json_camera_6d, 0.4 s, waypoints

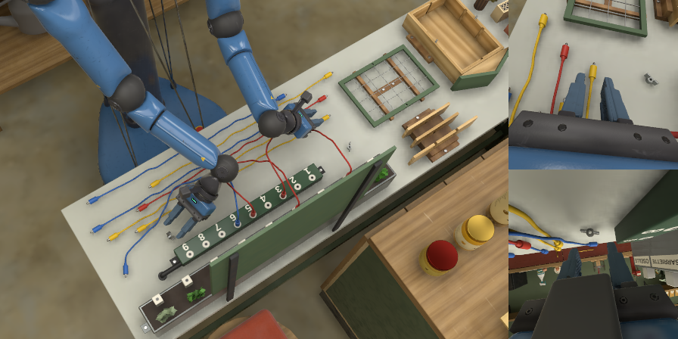R -217 160 1620, -62 73 29, 69 68 -23, 41. L 182 -153 1759, 60 -14 79, 55 78 -28, 26. Base. Camera 1620, 6 -37 -93
{"right": {"position": [-0.217, 0.160, 1.620], "rotation": [0.365, -0.059, 0.929, 0.692, 0.684, -0.228], "gripper": 0.041}, "left": {"position": [0.182, -0.153, 1.759], "rotation": [0.577, -0.605, -0.548, 0.554, 0.784, -0.282], "gripper": 0.026}, "base": [0.000, 0.000, 0.000]}

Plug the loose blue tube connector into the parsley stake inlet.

{"right": {"position": [-0.231, 0.179, 1.636], "rotation": [0.384, -0.041, 0.922, 0.657, 0.714, -0.242], "gripper": 0.041}, "left": {"position": [0.181, -0.153, 1.759], "rotation": [0.577, -0.605, -0.548, 0.554, 0.784, -0.282], "gripper": 0.026}, "base": [0.000, 0.000, 0.000]}
